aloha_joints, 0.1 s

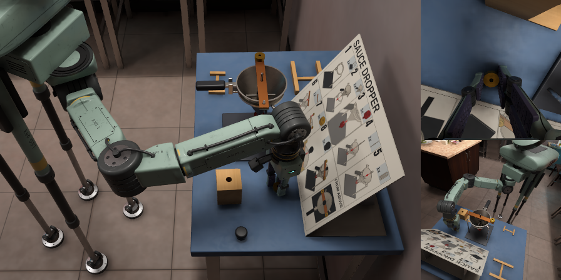R joints 40 99 -82 81 98 -99 -2, 804 16 902, 0 0 -100, -71 70 0, 23. Torso joints 604. Base. Camera 934 -579 1859, -29 54 -79, 90 44 -3
[0.691, 1.733, -1.431, 1.415, 1.714, -1.736, -0.044, 0.19, 0.604, 0.000, 0.000, 0.000]

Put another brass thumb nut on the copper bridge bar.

[0.679, 1.778, -1.409, 1.383, 1.750, -1.769, -0.100, 0.14, 0.604, 0.000, 0.000, 0.000]
